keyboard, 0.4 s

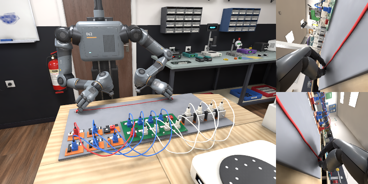R -311 419 720, -67 71 -22, 2 -29 -96, 0, tips 13 37 122, 25 59 125, 6 44 72, -13 40 64. L 189 419 857, 69 70 15, -47 28 84, 0, tips 13 -37 123, 25 -58 125, 6 -44 72, -13 -40 64. Base. Camera 444, 0 41 91, 100 1 0

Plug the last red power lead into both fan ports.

R> d1 r2 thumb 0 1 0 index 0 -1 0 middle 0 0 -5 ring 0 0 -5 L> r2 thumb 0 -1 -1 index 0 2 -1 middle 0 0 -5 ring 0 0 -4
